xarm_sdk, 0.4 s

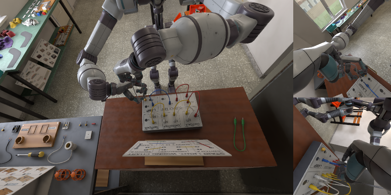R 654 -125 160, 40 76 -51, -90 42 -8, 9, tips 24 36 133, 27 75 135, 8 54 92. L 670 -159 320, 1 -1 -100, 34 94 -1, 0, tips 24 -50 134, 28 -65 136, 9 -56 79. Base. Camera 1030 -27 799, -49 -12 -86, 3 99 -16
right.set_servo_cartesian([654.3, -124.7, 159.7, -171.5, 59.0, -107.7])
right.set_gripper_position(61)
right.move_thumb(24.2, 35.7, 133.4)
right.move_index(26.8, 75.3, 135.1)
right.move_middle(8.5, 54.1, 92.4)
left.set_servo_cartesian([670.0, -158.6, 319.9, -179.7, 0.5, 160.1])
left.set_gripper_position(0)
left.move_thumb(23.9, -50.3, 134.1)
left.move_index(27.7, -65.0, 136.1)
left.move_middle(8.9, -56.1, 78.7)
base.move(0.0, 0.0, 0.0)

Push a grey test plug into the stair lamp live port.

right.set_servo_cartesian([654.2, -124.9, 159.9, -171.5, 59.1, -107.7])
right.set_gripper_position(0)
right.move_thumb(24.2, 41.8, 133.4)
right.move_index(27.1, 67.2, 135.2)
right.move_middle(8.5, 54.1, 92.5)
left.set_servo_cartesian([669.9, -158.5, 320.0, -179.7, 0.5, 160.1])
left.move_thumb(26.8, -67.2, 123.2)
left.move_index(31.6, -49.0, 125.2)
left.move_middle(8.9, -56.2, 78.7)
